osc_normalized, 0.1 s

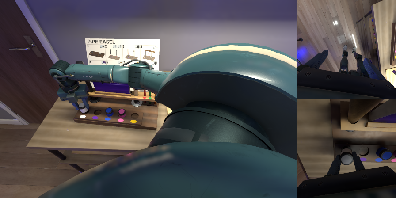R 568 -220 86, -1 1 -100, -74 -68 0, 35. L 376 180 337, 0 0 -100, 0 -100 0, 110. Base. Head -56 48. Camera 73 -65 592, 37 -55 -74, -83 -56 0

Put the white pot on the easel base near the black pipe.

[0.004, -0.005, -0.007, 0.000, 0.000, 0.000, 1.00, 0.000, 0.000, 0.000, 0.000, 0.000, 0.000, -1.00, 0.000, 0.000, 0.000, 0.000, 0.000]
